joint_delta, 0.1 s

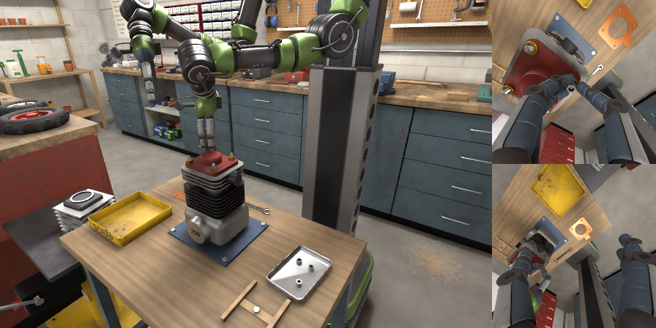R joints 22 15 107 41 -106 121, 535 -335 385, 0 0 -100, -59 -81 0, 126, tips 0 -75 146, 12 74 147, -12 74 147. L joints -34 33 57 37 -104 73, 508 -140 256, 1 1 -100, -82 -57 -1, 5, tips 0 12 146, 12 -7 147, -12 -14 147. Torso joints 829. Base. Camera 1027 395 549, -70 -56 -44, -61 79 -4

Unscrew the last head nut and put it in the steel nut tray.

R500499501500500500500i500500500m500500500 L502417635509690815495t500490496i500505497m500508497 B500500500
